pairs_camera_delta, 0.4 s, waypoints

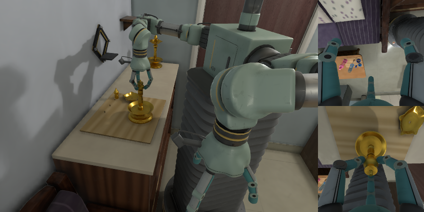R -91 -99 960, -4 85 53, 65 -38 66, 32, tips 0 -24 147, 21 12 146, -21 12 147. L 117 177 426, -4 84 54, -27 -53 81, 142, tips 0 82 147, 71 -41 147, -71 -41 147. Base. Camera 624, 5 -84 -53

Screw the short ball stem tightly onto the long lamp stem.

R: position x=-1 y=+1 z=+0 rotation rx=-2.3 ry=+50.8 rz=+32.1 grip=-15 thumb thumb_x=+1 thumb_y=+15 thumb_z=-6 index index_x=-18 index_y=-13 index_z=-10 middle middle_x=+15 middle_y=-10 middle_z=-7 | L: position x=+0 y=+0 z=+0 rotation rx=-0.1 ry=+0.0 rz=+0.0 | base forward=+0 left=+0 turn_left=+0.0
